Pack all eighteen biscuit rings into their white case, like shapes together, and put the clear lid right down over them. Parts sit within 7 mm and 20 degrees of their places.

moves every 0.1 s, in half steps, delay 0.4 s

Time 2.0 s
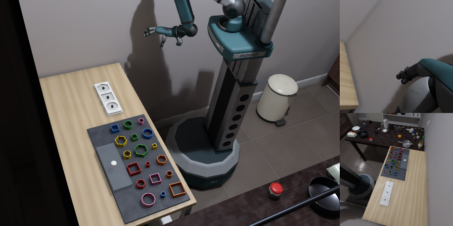C547 R512816678453588510416452527096t515488623i521606624m504606625e533700677

hold
B505500503
B517500512
B533501523
B547501533
B555502537
B556502538
B550502534
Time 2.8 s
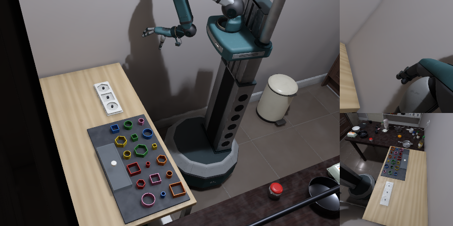C547 R506816673453588508416452524096t515488623i521606624m504606625e526700672

R503498499 B538501525
B522500514
R505498503
R505498503
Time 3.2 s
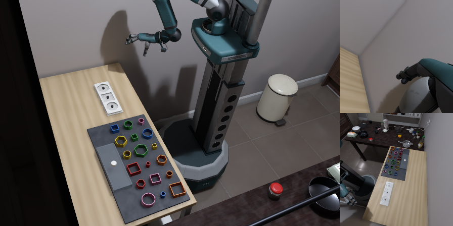C547 R484816653452588503413453515096t515488623i521606624m504606625e505700654

hold
hold
hold
hold
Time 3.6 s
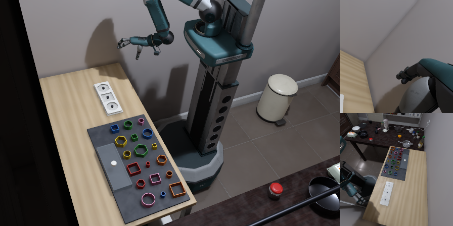C547 R479816648452588502413452513096t515488623i521606624m504606625e500700650

hold
Rm500499500
Ri498500500m500485500
Ri496500500m500453485
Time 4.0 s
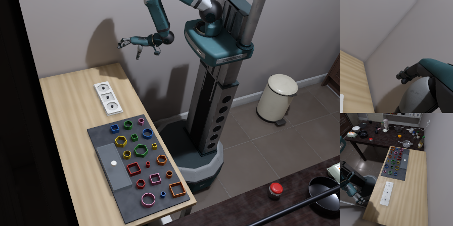C547 R479816648452588502413452513096t515488623i521606624m504606625e500700650

Ri495500500m501445465
Rm502457453
Ri498500500m502481463
hold
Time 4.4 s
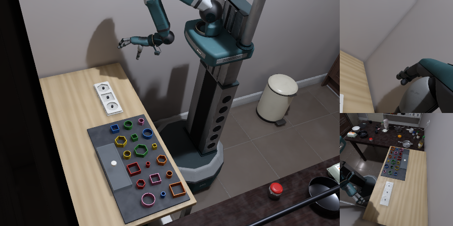C547 R479816648452588502413452513086t515488623i518605624m504574619e500700650

hold
hold
R497496454499486497500t500511501i499489501
R493492406500472493500
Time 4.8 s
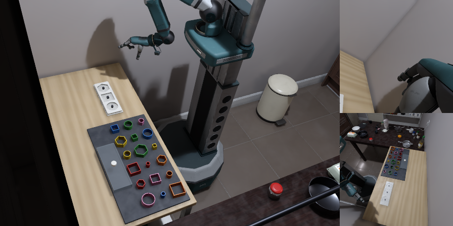C547 R479816648452588502413452513071t515488623i516605624m506544576e500700650

R493490377501464491500t500515501i500486501
R495490371501462491500t500512500i500487500
R496490367499462490500t500513500i500487500
R499490362501462488500t500513500i500488500
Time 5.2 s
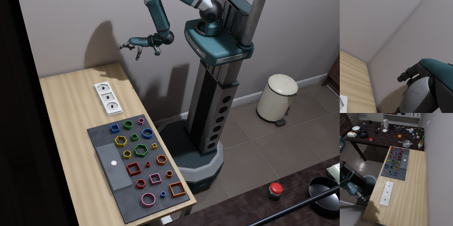C547 R479815639454589498411454505058t515496624i515596625m506543574e501697643

R503490360503462488500t500512500i500488500
R508490359503464488500t500510500i500495500
R511490358502464489500t500502500i500495500
R515490360504466491500t500502500
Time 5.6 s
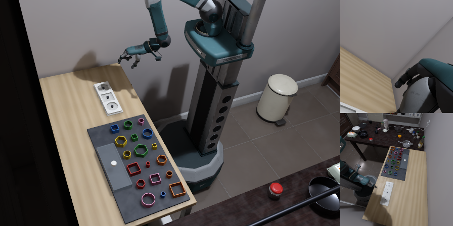C547 R478814613462592488410461481036t515511624i515581625m506543574e508690624

R517490360505466489500t500499500i500499500
R523492359505468489500t501508499i501492499m500500499
R527492359507468490500t500503500i500499500m500501500
R533492361507470490500t500507499i500493499m500500499
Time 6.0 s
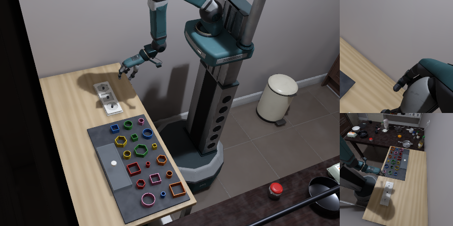C547 R480812585473595483415468458025t515518625i515574625m506543574e518683610

R539492363507472490500t499499500i499503500m500500501
R544492363508472491500
R550494365509472490500
R555494368509474490500
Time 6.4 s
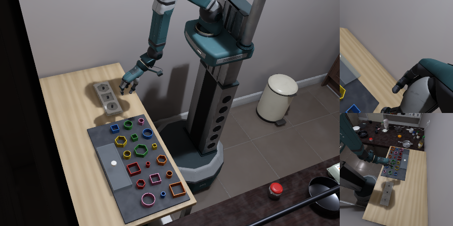C547 R485811558483597484424477439018t516523624i515570625m506544574e528680600

R561496370510474492500
R566496373510474492500t500499500
R570496381510476492500
R571498391510478492500
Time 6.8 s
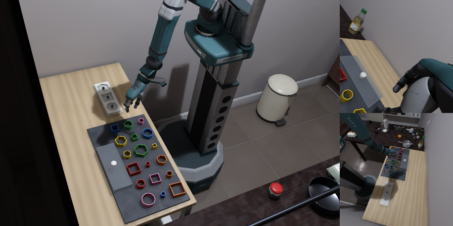C547 R494810532493599488436486424020t515522624i515572625m506543575e536681590

R569500404509480494500
R560500422508484496500
R538498454
R517498482
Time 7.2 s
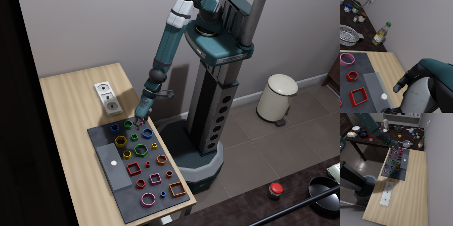C547 R508809508499600495450496414021t515521624i515572625m506543575e544686581

hold
R500500500500500500500
R501500498
hold
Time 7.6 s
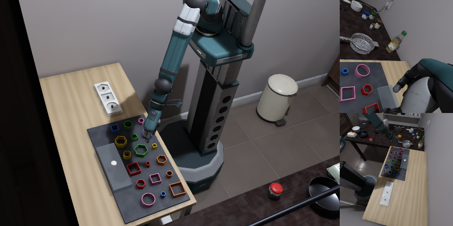C547 R516809498502600499456500410021t515521624i515572625m506543575e547689577

R502500501
R501506503e500506500
R500518500e500520500
R500534500e500534500
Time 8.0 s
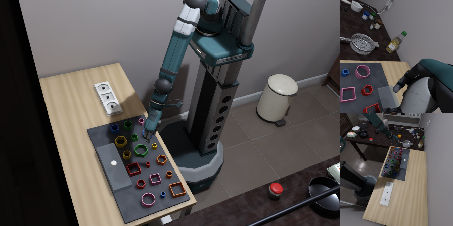C547 R516809497502600499456500410021t515521624i515572625m506543575e548689577

R500546500e498544499
R499556502e498552496
R500554500e498552496
R500548500e498548499
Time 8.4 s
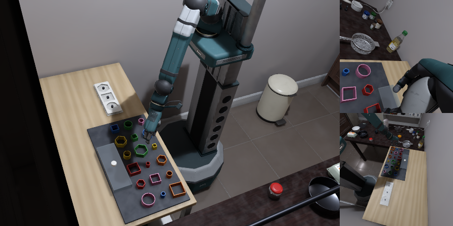C547 R516813498502600499456500410021t515521624i515572625m506543575e548693577

R500542500e500544500
R499542502e500544500
R499542502e500542500
R500542500e500542500
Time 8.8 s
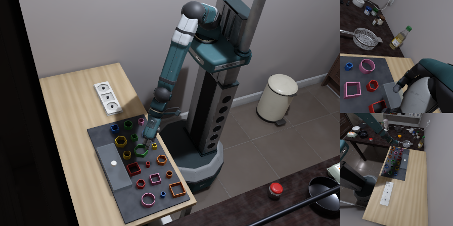C547 R516825497502600499456500410021t515521624i515572625m506543575e547703576

R500540500e502542501
R502546501e500546500
R500544500e500544500
R500542500e500542500
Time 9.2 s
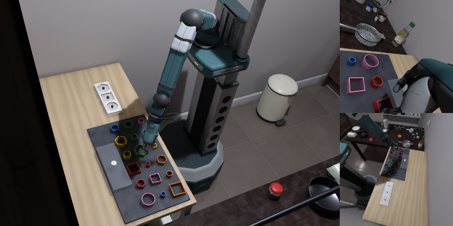C547 R516833498502600499456500410021t515521624i515572625m506543575e547712576

R500532500e502536504
R502522501e503526507
hold
R500500500
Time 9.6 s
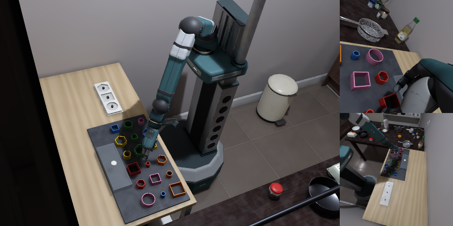C547 R516843497502600499456500410021t515521624i515572625m506543575e547721576

hold
hold
hold
R503506502501486510500
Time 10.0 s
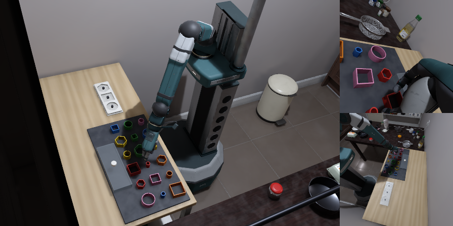C547 R516844498502600499456500410021t515521624i515572625m506543575e548724577

R505512503503472521500
R507516504504464527500
R507516504504464529500
R507518507504464529500
R507520507504466529500
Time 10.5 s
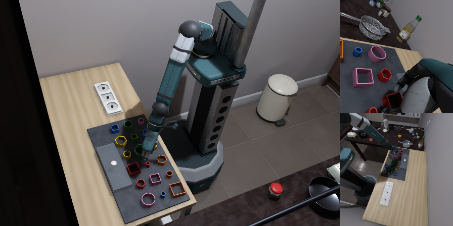C547 R516845498497600500462499408021t515521624i515572625m506543575e548724577

R507522507504466529500
R508528506504466529500
R507536504504470527500
R505540503503476521500
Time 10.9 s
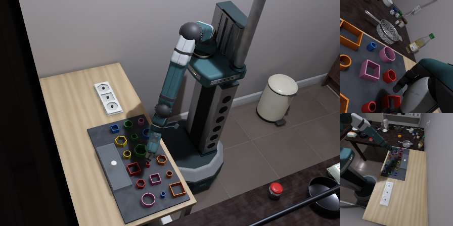C547 R517848499477597499487496401021t515521624i515572625m506543575e549726575

R502528504502486511500
R502512501
R500500500500500500500
hold
